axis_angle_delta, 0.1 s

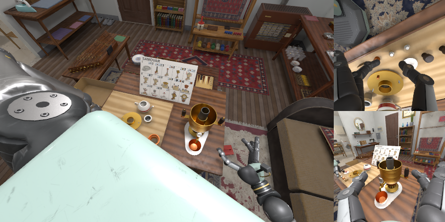R 407 -95 310, 58 81 -9, 81 -58 1, 103, tips 0 -61 145, 23 102 130, 0 60 147, -23 102 129. L 182 541 76, 1 -1 -100, 19 98 -1, 43, tips 0 31 145, 23 -100 131, 0 -29 147, -23 -103 129. Base. Head 35 58. Camera 105 39 872, 43 30 -85, 57 -82 0

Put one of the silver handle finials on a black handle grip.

right position: 0.0 0.0 0.0; rotation: 0.41 0.91 -0.03 0.1; gripper: 10.4; thumb: 0.0 0.0 0.0; index: 0.0 -0.1 0.0; middle: 0.0 0.0 0.0; ring: 0.0 0.1 -0.1
left position: -0.4 0.6 -0.3; rotation: 0.08 -0.12 0.99 0.5; gripper: 4.3; thumb: 0.0 0.1 0.0; index: 0.0 -0.3 -0.3; middle: 0.0 0.0 0.0; ring: 0.0 0.0 0.0
base: 0.0 0.0 0.0
